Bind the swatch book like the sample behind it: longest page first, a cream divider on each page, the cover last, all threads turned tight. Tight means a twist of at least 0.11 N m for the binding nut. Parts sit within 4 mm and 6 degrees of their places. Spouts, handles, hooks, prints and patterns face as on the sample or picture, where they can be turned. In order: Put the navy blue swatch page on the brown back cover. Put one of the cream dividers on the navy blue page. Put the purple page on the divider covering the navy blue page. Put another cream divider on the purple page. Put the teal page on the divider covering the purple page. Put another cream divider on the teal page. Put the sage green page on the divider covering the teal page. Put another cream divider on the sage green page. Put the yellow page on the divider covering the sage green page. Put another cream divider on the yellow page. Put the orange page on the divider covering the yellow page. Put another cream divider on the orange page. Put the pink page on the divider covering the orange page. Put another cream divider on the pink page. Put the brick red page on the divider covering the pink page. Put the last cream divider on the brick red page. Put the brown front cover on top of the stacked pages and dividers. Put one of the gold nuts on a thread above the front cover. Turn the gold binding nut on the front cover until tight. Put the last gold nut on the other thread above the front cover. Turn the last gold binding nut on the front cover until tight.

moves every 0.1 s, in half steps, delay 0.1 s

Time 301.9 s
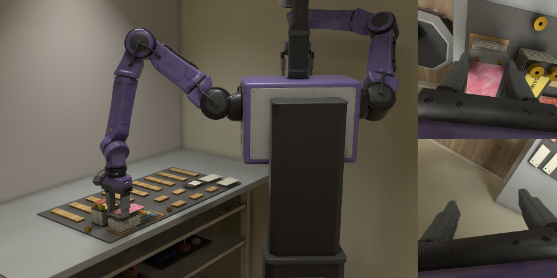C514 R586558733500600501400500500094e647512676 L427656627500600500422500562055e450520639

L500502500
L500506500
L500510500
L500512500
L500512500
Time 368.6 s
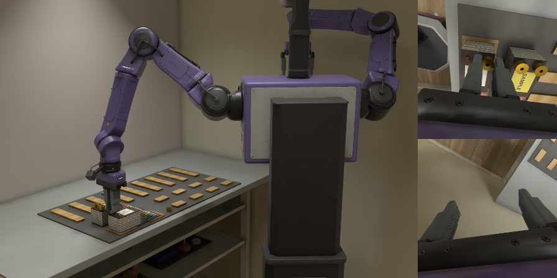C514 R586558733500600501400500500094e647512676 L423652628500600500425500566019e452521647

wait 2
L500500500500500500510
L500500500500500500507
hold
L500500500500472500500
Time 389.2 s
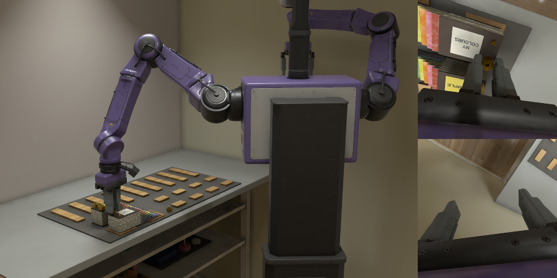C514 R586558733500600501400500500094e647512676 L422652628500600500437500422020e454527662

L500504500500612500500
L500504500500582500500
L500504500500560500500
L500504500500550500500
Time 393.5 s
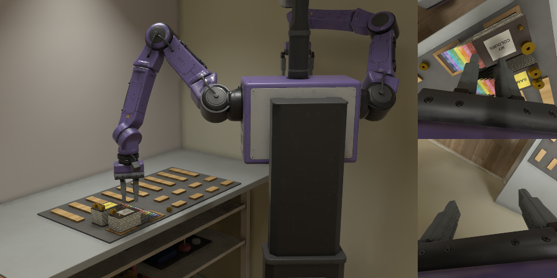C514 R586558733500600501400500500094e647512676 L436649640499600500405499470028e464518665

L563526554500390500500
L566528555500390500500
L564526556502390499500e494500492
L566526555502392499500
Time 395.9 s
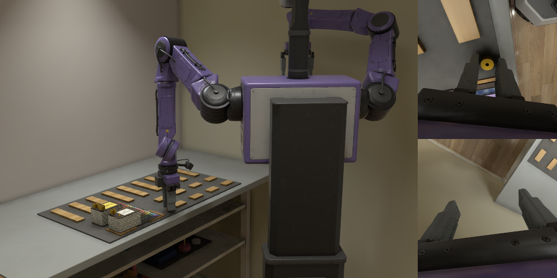C514 R586558733500600501400500500094e647512676 L465666666500600500544500410028e470528679

hold
L500500500500500500482
hold
hold
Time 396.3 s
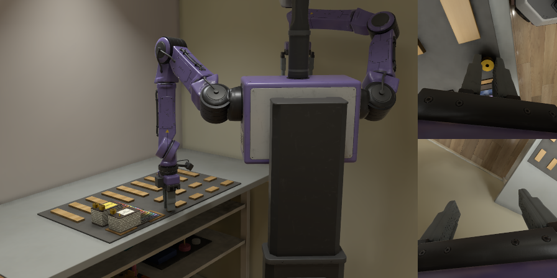C514 R586558733500600501400500500094e647512676 L465666666500600500544500410018e469529680

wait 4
Le521504517
Le539510532
Le560516547
Le572524555
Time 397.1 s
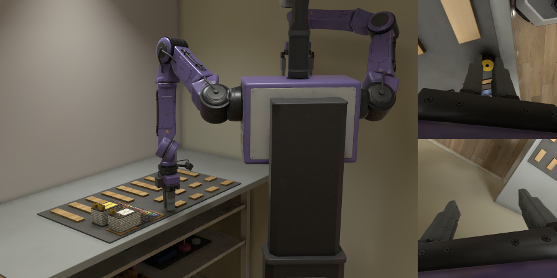C514 R586558733500600501400500500094e647512676 L465666666500600500544500410018e472529682

Le584530558
Le591536557
L502490499e572522537
L501480497e550498517
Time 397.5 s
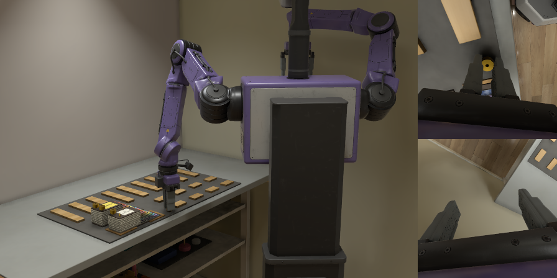C514 R586558733500600501400500500094e647512676 L465666666500600500544500410018e484533690

L499464498500496500500e522468490
L495454494500492500500e505450473
L486454489500478500500e485444463
L477462480500462500500e467452458
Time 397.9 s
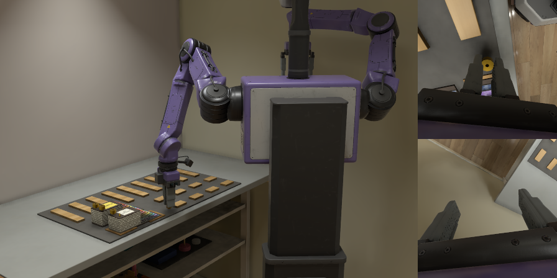C514 R586558733500600501400500500094e647512676 L465662666500600500545500411018e490531691

L464470470500440500500e447458452
L455476461500422500500e432464444
L448476454500408500500e426466435
L445478448500400500500e429468434
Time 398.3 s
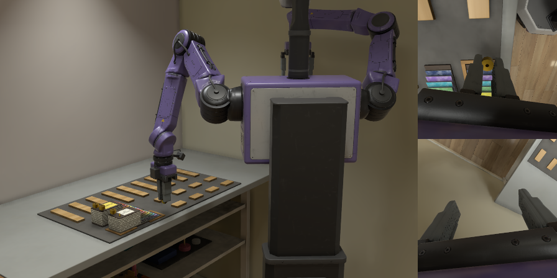C514 R586558733500600501400500500094e647512676 L460656662500600501567500426018e483524684

L443478445498398501500e441474439
L445478444498396501500e454482449
L445478444498396501500e463484453
L447478443500396500500
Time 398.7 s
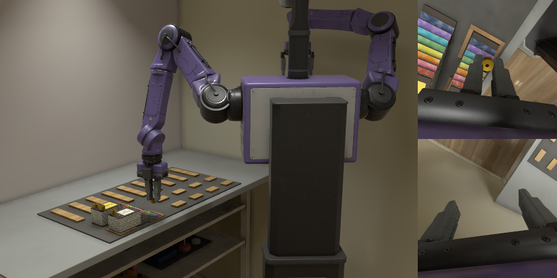C514 R586558733500600501400500500094e647512676 L451653654500600500596500471018e473519674

L448478440500396500500
L450480440500396500500
L451484437500396500500
L453490438500396500500
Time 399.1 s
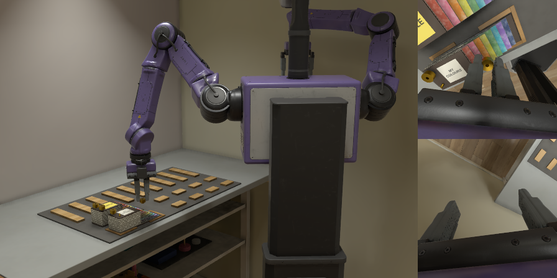C514 R586558733500600501400500500094e647512676 L443650645500600500596500527018e468518669

L454496435498396501500e468522493
L456498434498396501500e466526494
L458500434498398501500e465528492
L461500436500400500500
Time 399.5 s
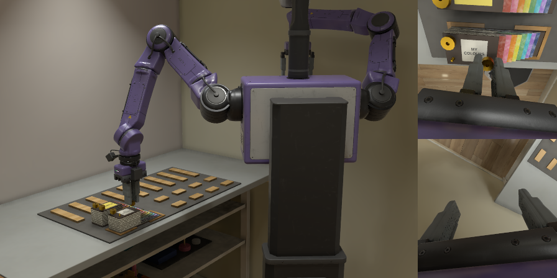C514 R586558733500600501400500500094e647512676 L436648635500600500567500574018e463521667

L467500443500412500500
L472498454500428500500
L480498467500450500500
L488498479500468500500
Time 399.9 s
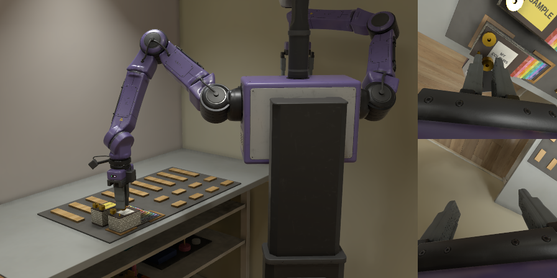C514 R586558733500600501400500500094e647512676 L430648626500600500524500597018e458524664

hold
L497500495498492501500
hold
L500500500
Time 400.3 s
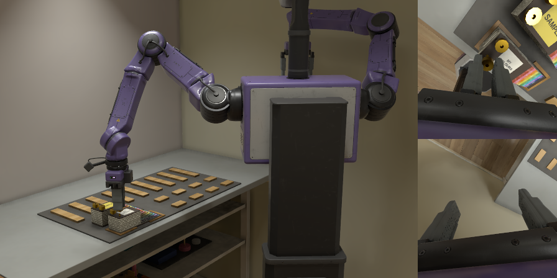C514 R586558733500600501400500500094e647512676 L429648623500600500510500599018e457525664

hold
hold
L500502500
L500504500
L500508500
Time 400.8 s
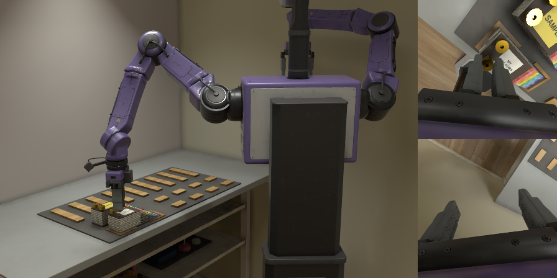C514 R586558733500600501400500500094e647512676 L429648623500600500510500600018e457525664

L500508500
L500508500
L500508500
L500510500
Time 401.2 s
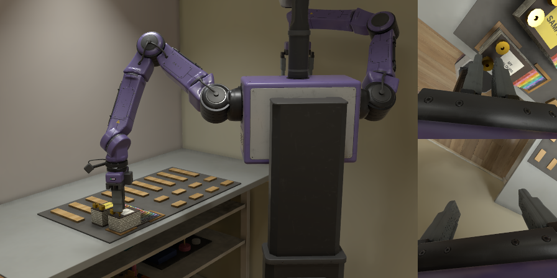C514 R586558733500600501400500500094e647512676 L429650623500600500510500600018e456526663

L500510500
L500510500
L500510500
L500508500
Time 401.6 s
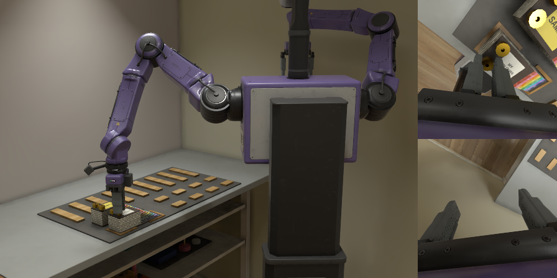C514 R586558733500600501400500500094e647512676 L428651623500600500510500600018e455527663

L500500500
hold
hold
hold
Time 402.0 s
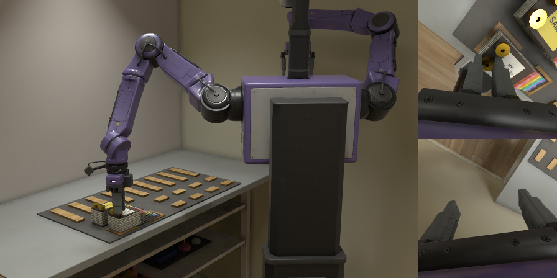C514 R586558733500600501400500500094e647512676 L429652623500600500510500600018e454527662

hold
hold
L500502500500532500500
L500504500500564500500
L500504500500592500500
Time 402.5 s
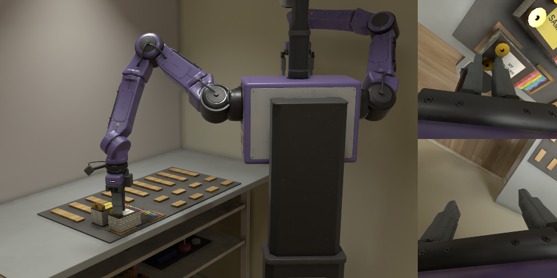C514 R586558733500600501400500500094e647512676 L428652623500600500516500599018e455527662

L500504500500602500500
L500504500500606500500e497500495
L500504500500608500500
L500504500500610500500
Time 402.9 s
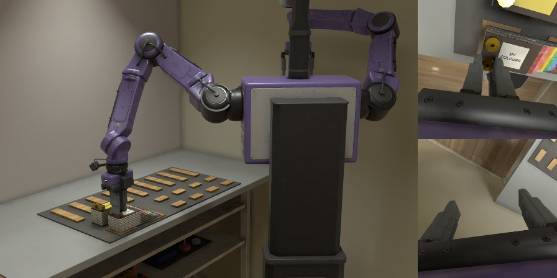C514 R587558733500600501400500500094e647512676 L429652623500600500559500581018e454526661

L500504500499604498500
L499504498500576500500
L499504498500544500500
hold
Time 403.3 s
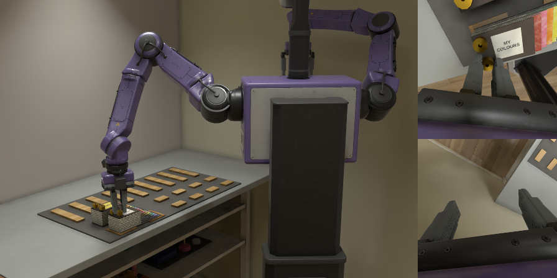C514 R587558733500600501400500500094e647512676 L429652623500600500592500539018e454526660

hold
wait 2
L499500498
hold
hold
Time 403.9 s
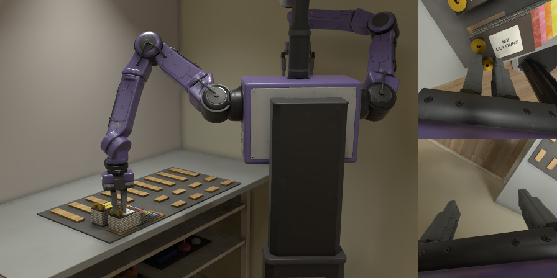C514 R587558733500600501400500500094e647512676 L429652623500600500595500531018e454526660

hold
L500500500
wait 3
L499500498500500500510
L499500498500500500508
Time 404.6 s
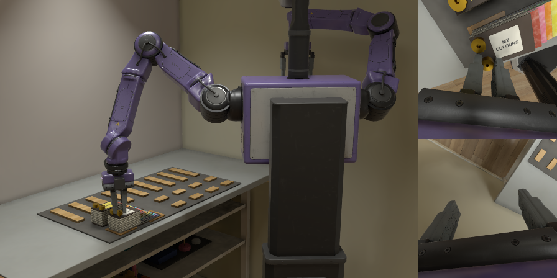C514 R586558733500600501400500500094e647512676 L429652623500600500595500531018e454525660

hold
hold
hold
L501496502
L502488499500500500497
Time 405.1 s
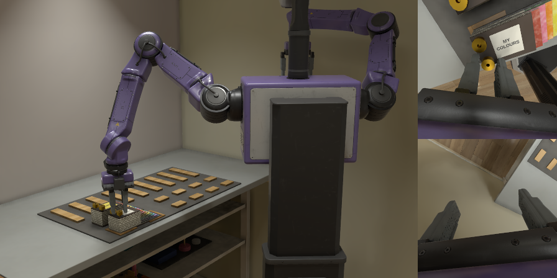C514 R586558733500600501400500500094e647512676 L428652623500600500595500531026e454525660

L502486499
L500488500
L500494500
hold
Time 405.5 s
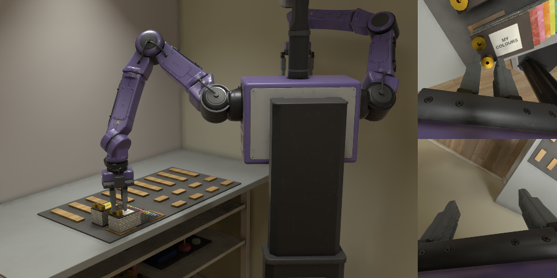C514 R586558733500600501400500500094e647512676 L429650623500600500595500531023e455524661

hold
L500500500500500500483
hold
hold
hold
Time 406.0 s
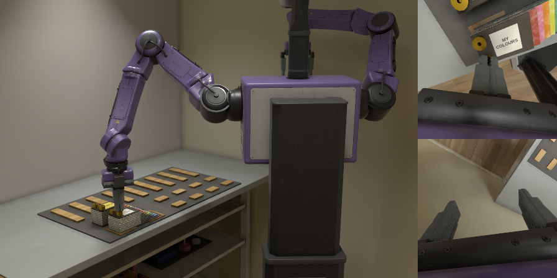C514 R586558733500600501400500500094e647512676 L429650623500600500595500531003e455524661

hold
L500504500
L500510500500510500500
L500510500500548500500
L500508500500590500500
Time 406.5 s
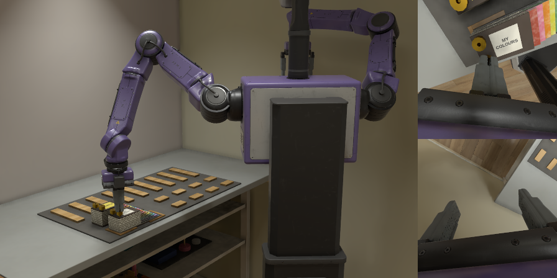C514 R586558733500600501400500500094e647512676 L429650623500600500596500529003e455525660

L500502500500622500500
L499504498500638500500e497496488
L499504498500642500500
L499502498500644500500
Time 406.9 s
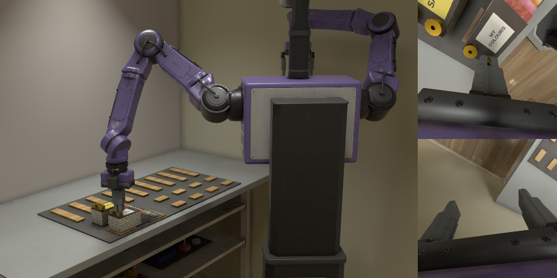C514 R587558733500600501400500500094e647512676 L429651623500600500595500468003e454524658

L499502498500646500500
L499502498500646500500
L499502498498646501500
L499502498498646501500
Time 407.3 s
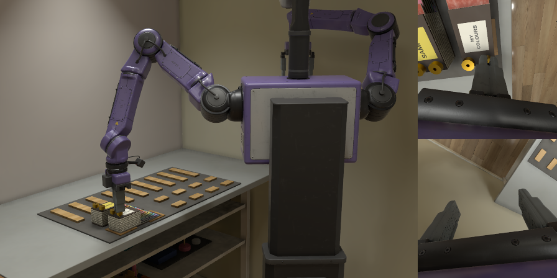C514 R587558733500600501400500500094e647512676 L429651623500600501545500411003e454523656

L497502499498646501500e496494482
L497502499500646500500e497500493
L497502499500644500500
L499504498500644500500e498502501
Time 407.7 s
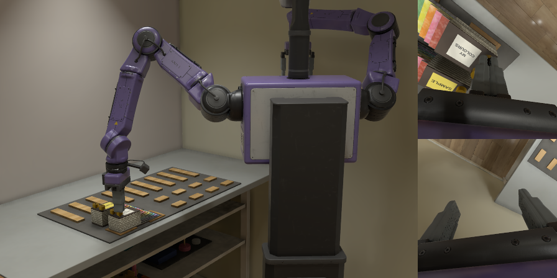C514 R586558733500600501400500500094e647512676 L429651623500600500469500405003e454521652

L499504498500644500500
L499504498498644501500e499504507
L499502498498644501500
L499502498498644501500e498498490
